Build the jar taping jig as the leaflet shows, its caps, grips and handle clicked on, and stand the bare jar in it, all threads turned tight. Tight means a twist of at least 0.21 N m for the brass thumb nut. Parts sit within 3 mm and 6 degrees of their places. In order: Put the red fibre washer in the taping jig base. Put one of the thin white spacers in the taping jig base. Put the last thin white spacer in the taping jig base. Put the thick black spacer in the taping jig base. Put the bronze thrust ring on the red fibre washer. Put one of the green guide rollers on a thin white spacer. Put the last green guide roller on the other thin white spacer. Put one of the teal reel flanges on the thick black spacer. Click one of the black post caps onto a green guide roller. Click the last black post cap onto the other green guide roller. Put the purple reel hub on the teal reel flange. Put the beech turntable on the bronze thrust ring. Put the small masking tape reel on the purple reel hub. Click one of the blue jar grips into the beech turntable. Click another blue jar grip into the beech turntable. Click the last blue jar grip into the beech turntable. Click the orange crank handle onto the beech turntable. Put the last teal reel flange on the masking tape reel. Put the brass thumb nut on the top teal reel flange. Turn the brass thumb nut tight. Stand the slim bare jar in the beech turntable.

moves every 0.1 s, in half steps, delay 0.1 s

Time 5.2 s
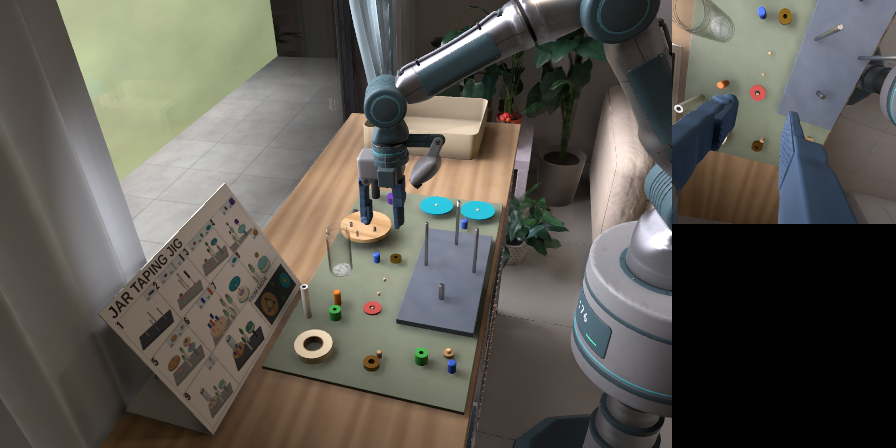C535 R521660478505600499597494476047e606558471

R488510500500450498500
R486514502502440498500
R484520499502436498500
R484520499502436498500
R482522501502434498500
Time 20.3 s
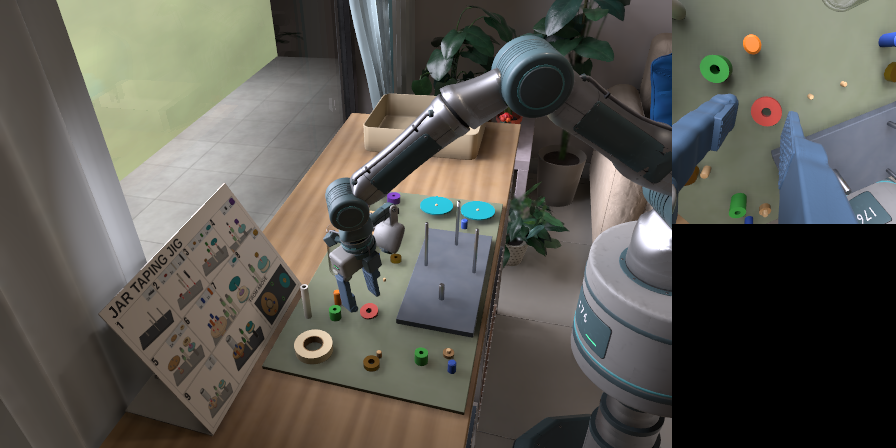C535 R508701474515598512586481547047e577583465

R497494491497564506500
R499494492497564506500
R499496492499566506500
R497496491499566506500
R495498491497564506500
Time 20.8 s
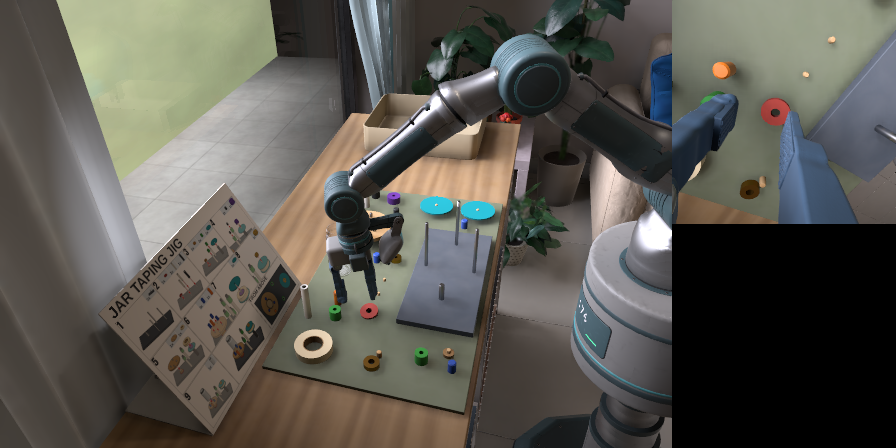C535 R507701471515599503599486494047e577583467

R495498493497564506500
R497498493499562506500
R499498494499550504500
R499498494499536504500
R499498496500530502500
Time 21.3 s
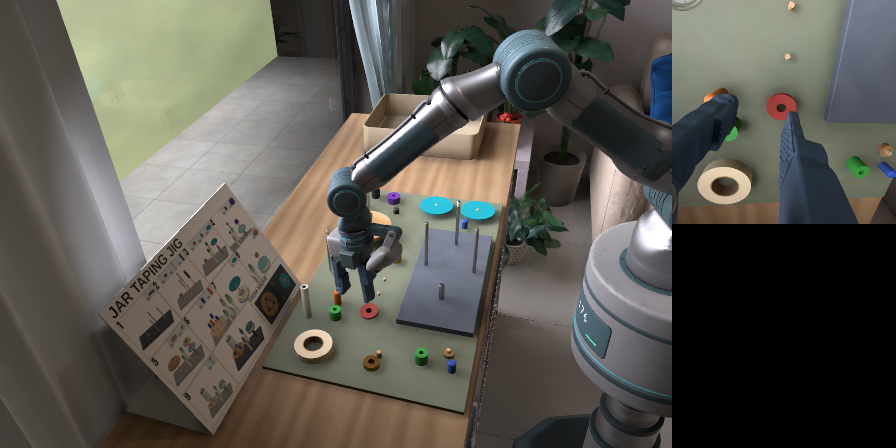C535 R505701470509599495581490442047e578582469

R498498498502532502500
R499498496504544501500
R499498494506558501500
R497498493506564501500
R497498493506564501500
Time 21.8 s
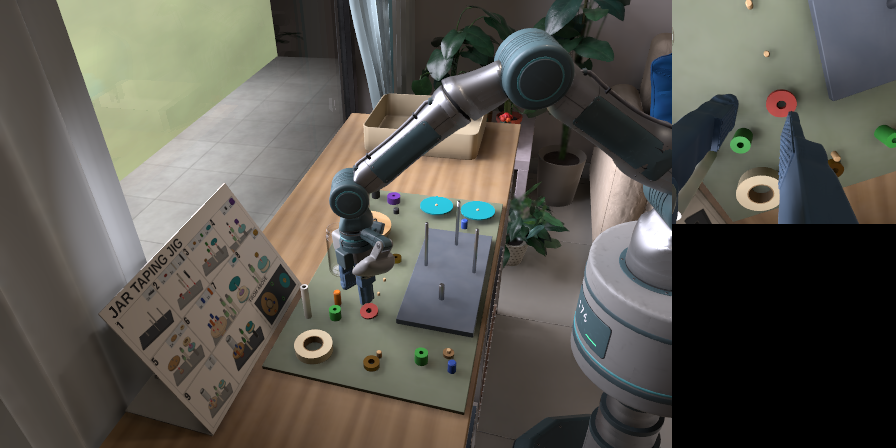C535 R504701468506600496547493412047e579581468

R497500493506564501500
R497500493506564501500
R497502495506564501500
R497502495506566501500
R497502495506566501500
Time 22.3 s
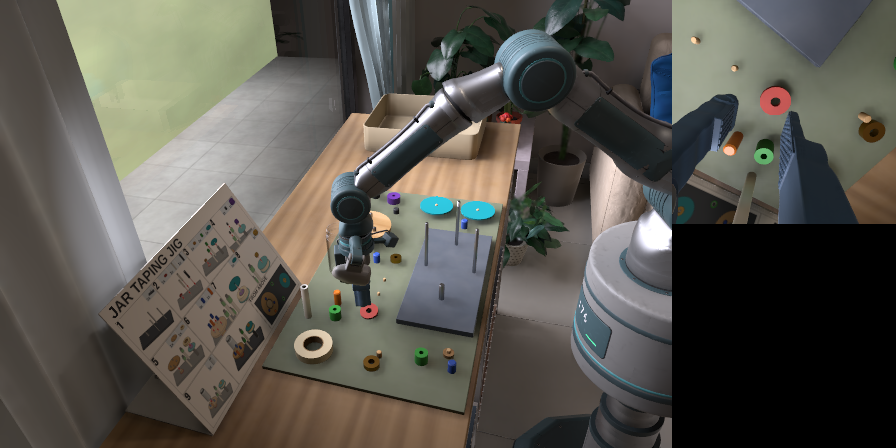C535 R503702467504600498488499401047e578581467

R497504495506564503500
R497508493506564503500
R499510494506562501500
R499516496504550501500
R498522498502536500500
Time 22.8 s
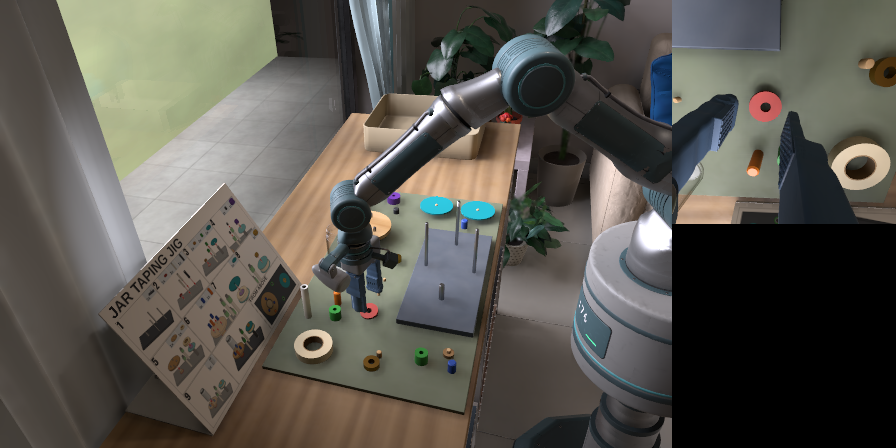C535 R501704466503600502440503420047e577583465

R500518498502520500500
R502512500
hold
hold
hold
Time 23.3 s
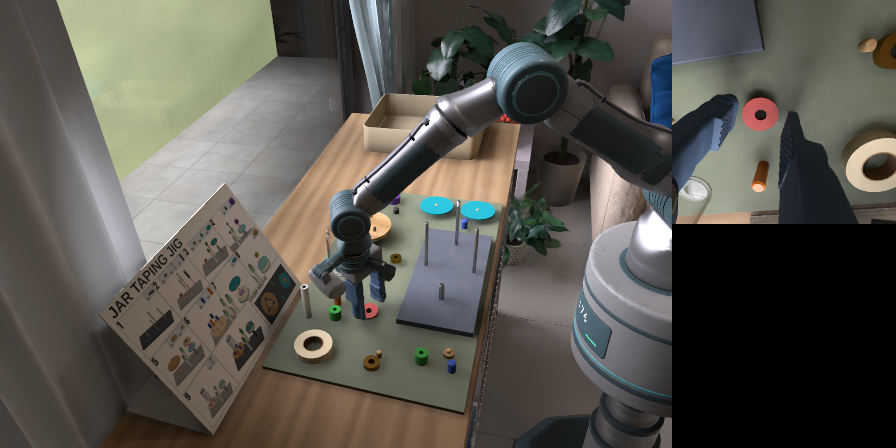C535 R501709466503600502430504429047e575585465

R504508503500498502500
R505518505
R507518507502500502500
R507512507
R505504505
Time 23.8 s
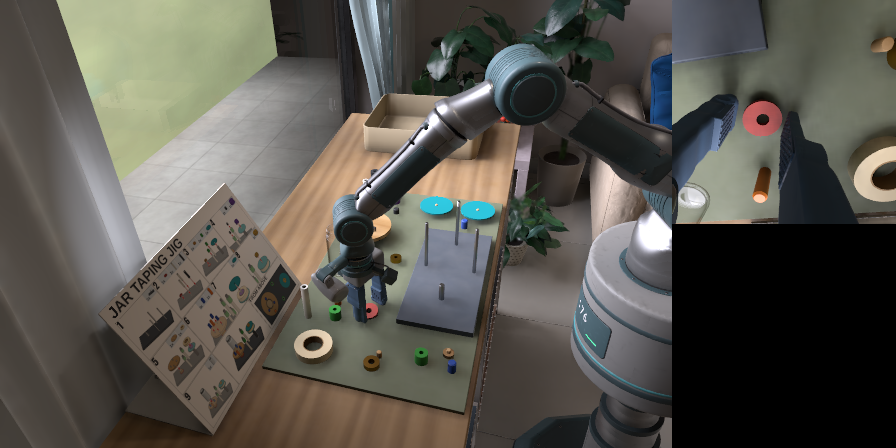C535 R502712467502600503430504428047e575586465

hold
hold
R502496498500500500484
hold
R502498500
R502498500
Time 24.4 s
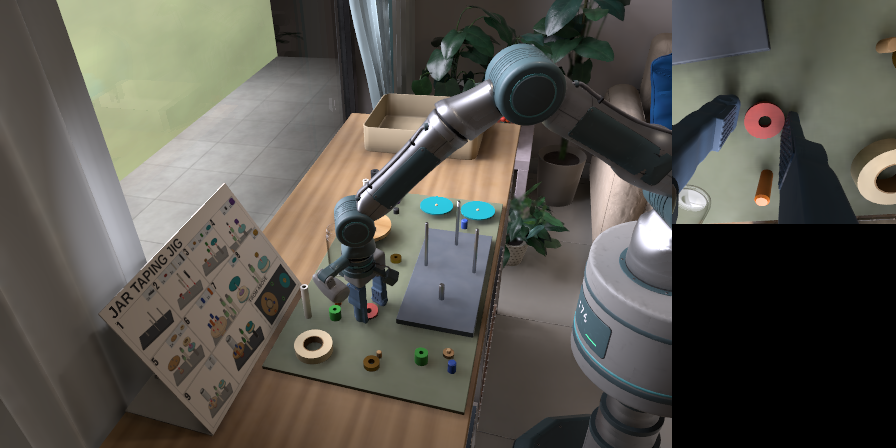C535 R502713467502600503430504428038e575586465

hold
hold
R502498500500500500493
R502498500500500500504
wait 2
R502490500
R502478500
R506462501
R510444500498500502500
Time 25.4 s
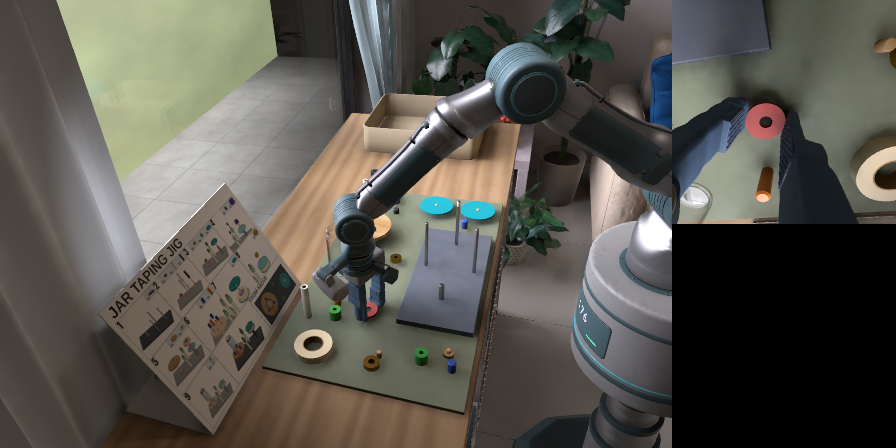C535 R502711467502600503430504428038e575585465

R530434503495502503500
R562434506493504507500
R588448510491504509500
R603468512488504510500
R609484513486506510500
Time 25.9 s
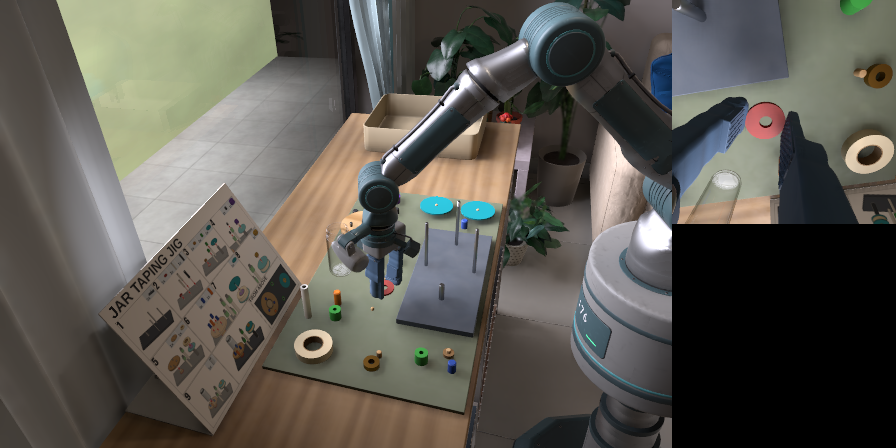C535 R517695469495600497429494430038e594566468

R610488511486506510500
R595496511489504508500
R572508507491504507500
R542514505
R518514501
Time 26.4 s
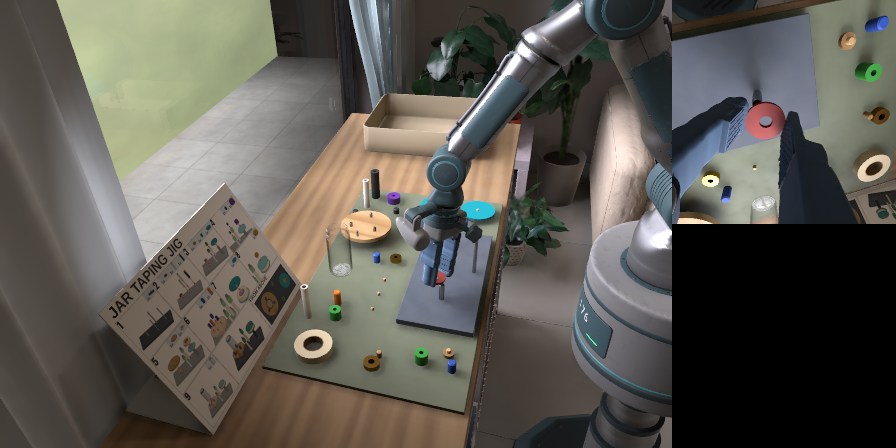C535 R540694471486598487427481434038e608557472

R504508499500500500500
hold
R502498500
hold
hold
R502500498500500498500
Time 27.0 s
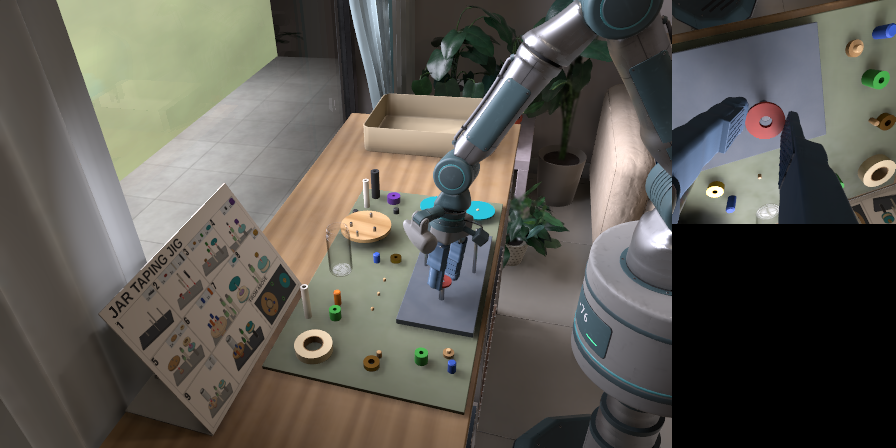C535 R541697471486598487427480435038e608557472

R504502499
R502506498502500498500
R502510498
R502510498
R502508500
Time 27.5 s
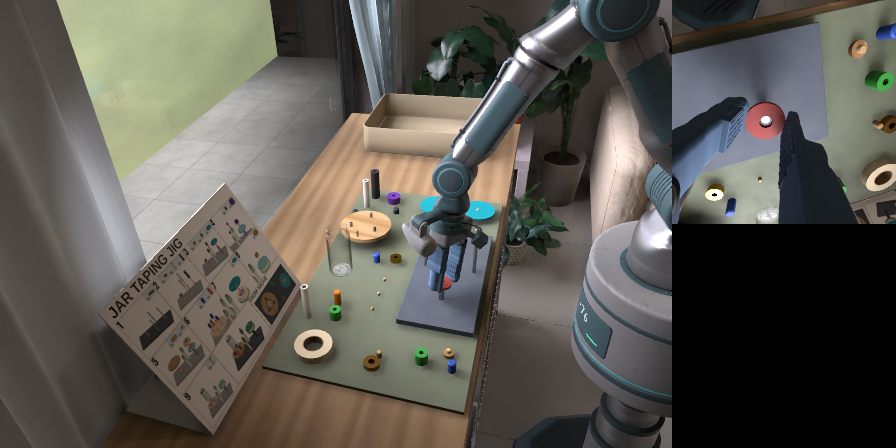C535 R542699471487598488426482435038e606558472

R502504500
hold
hold
hold
R502518500
R502536500
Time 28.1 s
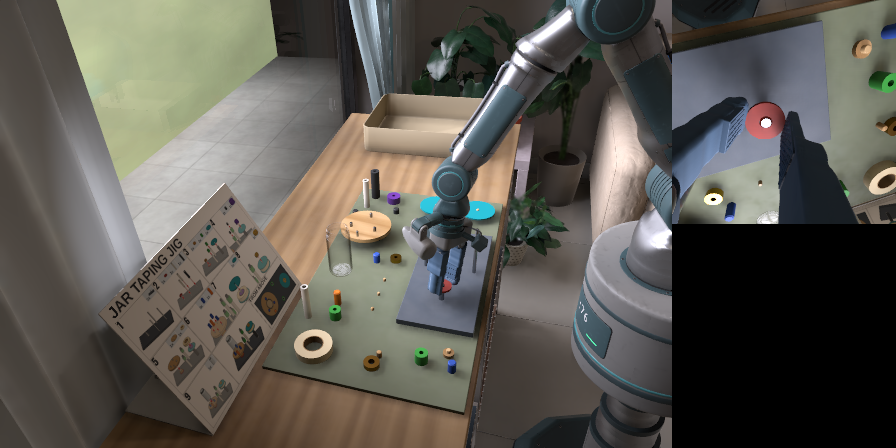C535 R542700471487598488426482435038e605558472

R502534500
R502520500
R504508499
R502502498500500500510
hold
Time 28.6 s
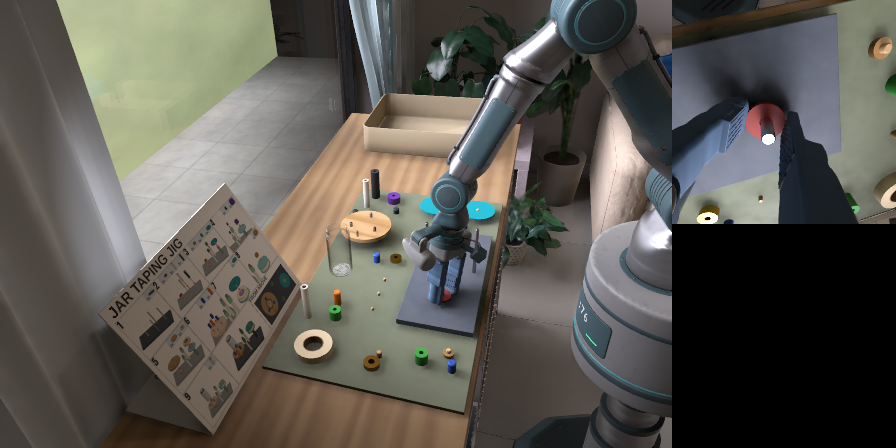C535 R542707471487598488426482435038e600562473

hold
hold
R502494500
R500480498
R499458496500500502480
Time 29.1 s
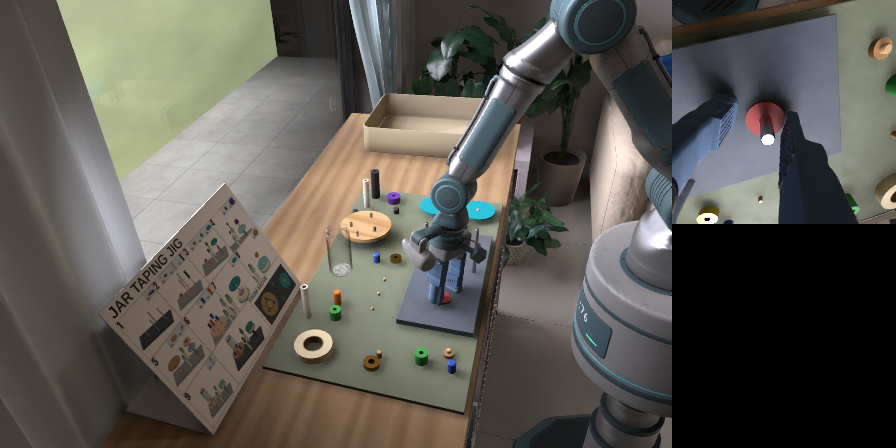C535 R542707471487598488426482435048e601561473

R497430495
R492410499
R466414499502500498500
R438434498503500494500
R412464496503500492500
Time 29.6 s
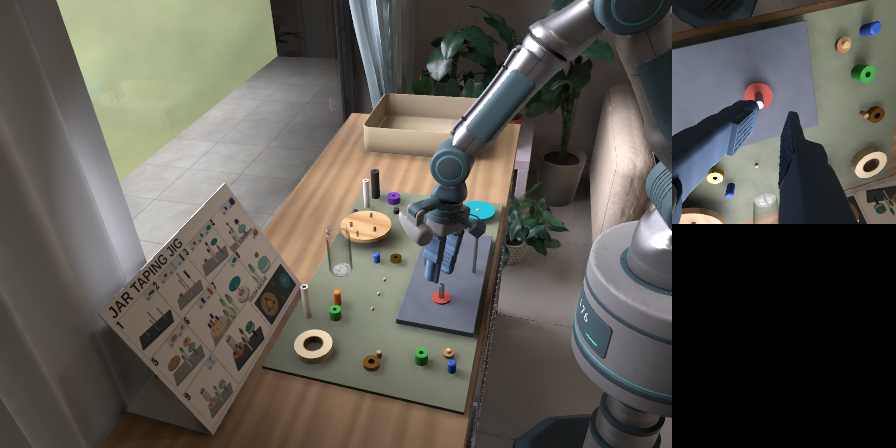C535 R536687471487599489426483434028e610556471

R397488496505500495500
R393500495505500495500
R395500496505500495500
R397498496505500497500
R397498496505500497500
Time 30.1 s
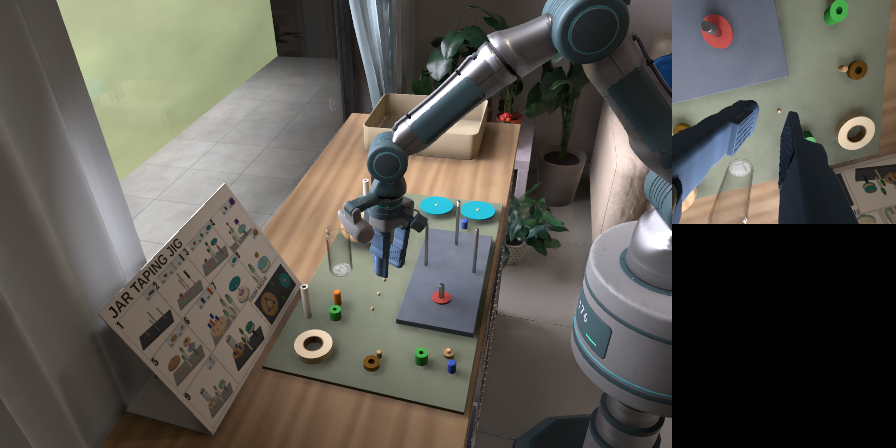C535 R508685470494600493426491434028e590569469

R395498496507500497500
R395500498507500497500
R395500496505500497500
R399502496505500497500
R424510496504500499500
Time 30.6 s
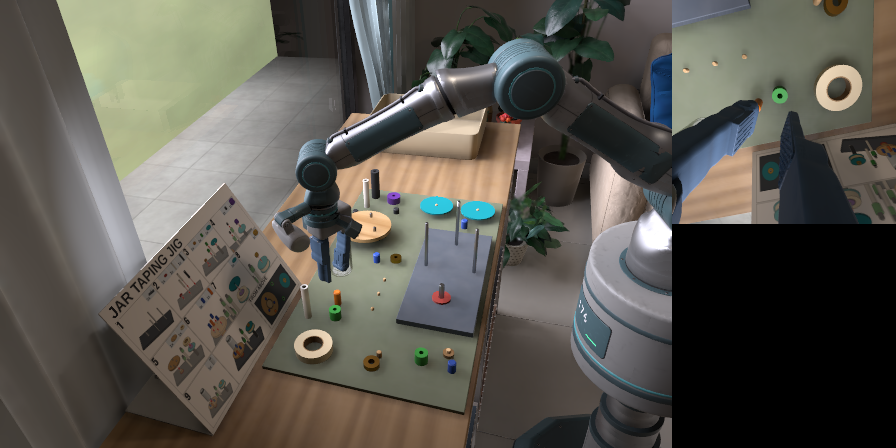C535 R482685470499600498425498434028e573588468

R454518497502500500500
R482516499
R496510501
R502504500
hold
